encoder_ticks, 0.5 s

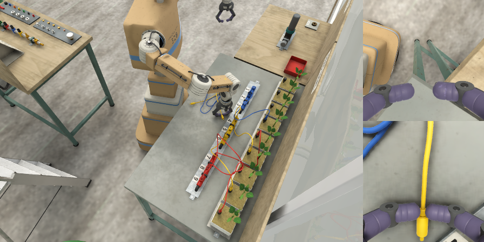R joints 84 31 -109 78 -67 -1 117, 429 -290 849, 0 0 -100, 93 36 0, 4, tips 0 -11 130, 0 9 131. L joints 125 48 -123 119 -73 13 -3, 360 331 1035, 7 0 -100, 94 34 6, 18, tips 0 18 130, 0 -17 131. Torso joints 560. Base. Camera 339 -1115 2083, -10 51 -85, 98 19 0
3004,2405,811,2938,1287,2034,3376,4,0,-11,130,0,9,131,3476,2597,652,3400,1221,2201,2012,18,0,18,130,0,-17,131,560,0,0,2048

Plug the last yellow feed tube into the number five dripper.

3004,2405,810,2938,1288,2034,3376,0,0,8,117,0,-18,109,3476,2597,652,3399,1221,2201,2011,18,0,18,130,0,-17,131,560,0,0,2048
